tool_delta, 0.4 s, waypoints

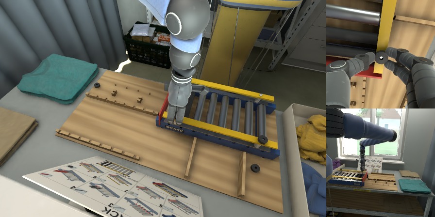R 54 517 352, 0 100 0, -24 0 -97, 19, tips 0 -23 177, 15 19 178, -15 19 178. Base. Camera 653, 0 81 59, 100 0 0

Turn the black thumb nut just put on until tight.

R501500499500500515510t500495500i500505500m500504500 B500500500
